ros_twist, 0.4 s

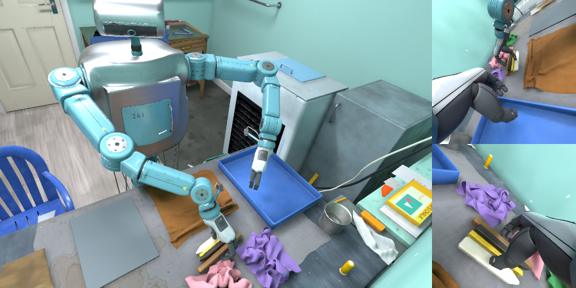R 636 51 26, -1 1 -100, 98 18 0, 57, tips 15 11 124, 21 83 126, 4 83 125. L 509 272 108, 3 -3 -100, -71 71 -4, 46, tips 16 -16 124, 21 -77 126, 4 -77 126. Base. Camera 945 -253 814, -62 46 -64, 53 84 9

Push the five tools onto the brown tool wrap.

right_twist: {linear: {x: -0.008, y: -0.001, z: 0.000}, angular: {x: 0.00, y: 0.00, z: 0.00}}
right_gripper: {position: 0.069}
right_thumb: {thumb_x: -0.002, thumb_y: -0.019, thumb_z: 0.000}
right_index: {index_x: 0.000, index_y: 0.015, index_z: 0.000}
right_middle: {middle_x: -0.001, middle_y: 0.016, middle_z: 0.000}
left_twist: {linear: {x: 0.000, y: 0.000, z: 0.000}, angular: {x: 0.00, y: 0.00, z: 0.00}}
left_gripper: {position: 0.046}
left_thumb: {thumb_x: 0.000, thumb_y: 0.000, thumb_z: 0.000}
left_index: {index_x: 0.000, index_y: 0.000, index_z: 0.000}
left_middle: {middle_x: 0.000, middle_y: 0.000, middle_z: 0.000}
cmd_vel: {linear: {x: 0.000, y: 0.000}, angular: {z: 0.000}}
